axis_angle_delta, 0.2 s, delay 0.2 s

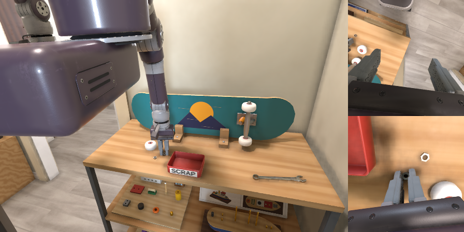R 447 -163 12, -1 0 -100, -8 100 0, 14. L 328 150 351, 0 0 -100, 0 100 0, 94. Base. Camera -231 -328 495, 90 15 -41, 13 -99 -6

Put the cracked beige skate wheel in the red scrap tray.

right position: 0.0 0.0 0.1; gripper: 2.9
left position: 0.0 0.0 0.0
base: 0.0 0.0 0.0
